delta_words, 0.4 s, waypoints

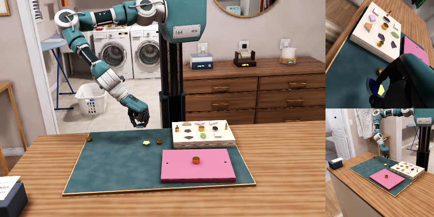R -119 527 1082, 0 100 0, 99 0 -14, 14, tips 15 27 124, 16 66 125, 7 45 63, -10 42 56, -22 41 51. Base. Camera 1495, -2 39 92, 100 4 0

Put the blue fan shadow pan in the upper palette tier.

R right 139 up 1 near 42 cw 27 tipright 1 close 14t501509498i501491498m500500501r500500500l501500500 B500500500
